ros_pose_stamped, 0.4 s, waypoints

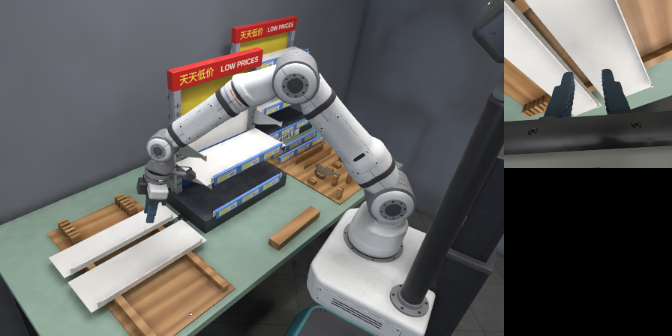R 613 301 186, 14 18 -97, -79 62 1, 30. Base. Camera -20 883 937, 40 -72 -57, -84 -53 8
pose: {position: {x: 0.6134, y: 0.3008, z: 0.1865}, orientation: {x: -0.434, y: 0.894, z: 0.052, w: 0.101}}
gripper: {position: 0.0303}
base: {forward: 0.0000, left: 0.0000, turn_left: 0.000}

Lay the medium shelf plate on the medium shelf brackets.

pose: {position: {x: 0.5724, y: 0.4095, z: 0.0881}, orientation: {x: -0.623, y: 0.771, z: 0.084, w: 0.101}}
base: {forward: 0.0001, left: 0.0000, turn_left: 0.000}
